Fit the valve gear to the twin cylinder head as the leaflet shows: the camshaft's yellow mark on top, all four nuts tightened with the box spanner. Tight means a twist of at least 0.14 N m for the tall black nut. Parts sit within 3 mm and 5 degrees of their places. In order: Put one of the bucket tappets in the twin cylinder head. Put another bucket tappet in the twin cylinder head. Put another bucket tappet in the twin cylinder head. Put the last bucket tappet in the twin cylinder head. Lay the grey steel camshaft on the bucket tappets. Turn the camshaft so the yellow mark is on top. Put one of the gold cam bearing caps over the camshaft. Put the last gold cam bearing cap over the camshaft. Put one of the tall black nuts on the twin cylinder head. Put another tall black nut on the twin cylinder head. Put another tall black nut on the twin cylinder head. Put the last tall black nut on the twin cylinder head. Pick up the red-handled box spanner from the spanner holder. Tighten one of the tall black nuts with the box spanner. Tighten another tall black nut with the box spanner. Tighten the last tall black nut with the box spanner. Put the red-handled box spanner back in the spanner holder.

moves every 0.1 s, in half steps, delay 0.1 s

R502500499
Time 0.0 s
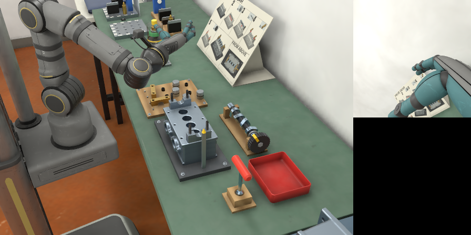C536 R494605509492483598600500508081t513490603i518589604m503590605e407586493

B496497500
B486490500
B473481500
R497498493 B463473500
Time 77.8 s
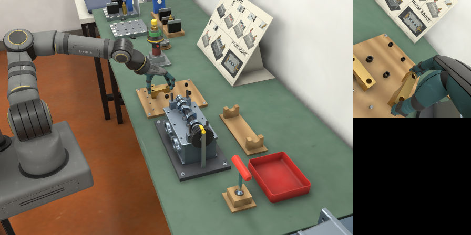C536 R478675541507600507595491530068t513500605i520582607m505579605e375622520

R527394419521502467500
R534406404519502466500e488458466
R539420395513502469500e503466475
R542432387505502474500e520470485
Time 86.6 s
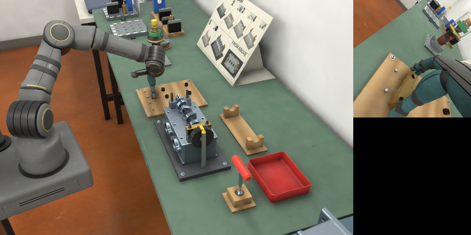C536 R470690561500600500487500599081t513492604i520586605m505586605e406615516

Rt500504501i500495500m500495500
hold
Rt500505500i500496500m500495500
Rt500503500i500496500m500495500
Rt500503499i500495500m500495500
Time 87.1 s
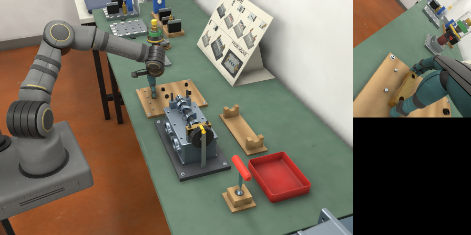C536 R470690561500600500487500599072t513496605i520581605m505581605e406615516

Rt499500500i501500500m500499500
Rt500508501i500499500m500498500
Rt501515502i500496501m500496500
Rt501519502i499492501m500493500
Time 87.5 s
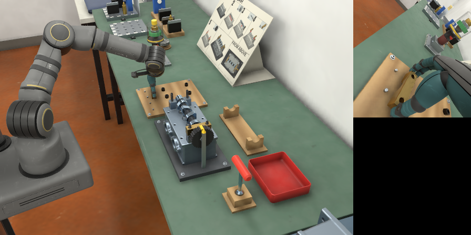C536 R470690561500600500487500599071t512496604i520579605m505579605e406615516

Rt501516501m500492500
R501482493501504497500t500516501i499490501m500490500
R506454484505508496500
R510432472508516492500
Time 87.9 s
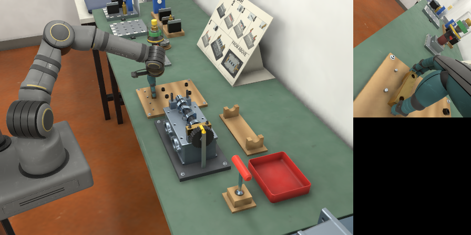C536 R470689561500600500488500599067t513500605i520579606m505579605e406614516

R515426459513526490500
R521432450517534489500
R523440447519540488500
R523448445519542488500
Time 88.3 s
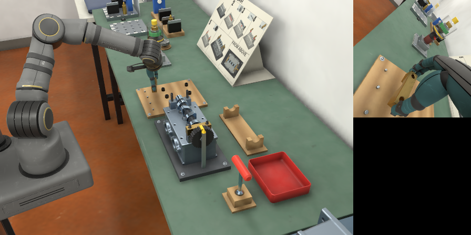C536 R473678556506600506500494600067t513499605i520579606m505579605e401607511

R523452445517542489500
R523456445518542490500
R523458447518542490500
R523460447518542492500
